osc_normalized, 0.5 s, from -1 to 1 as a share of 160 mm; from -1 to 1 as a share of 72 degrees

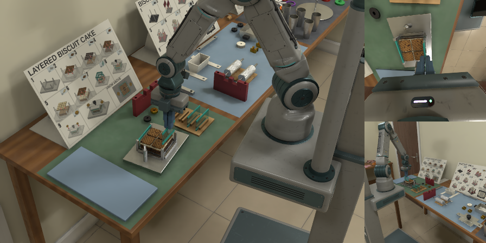R 413 135 929, 0 8 -100, -100 2 0, 3. Base. Camera -145 1244 1982, 32 -70 -64, -91 -42 1

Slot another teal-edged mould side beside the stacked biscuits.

[-0.003, 0.005, -0.061, 0.003, -0.006, 0.000, 1.00, 0.000, 0.000, 0.000]
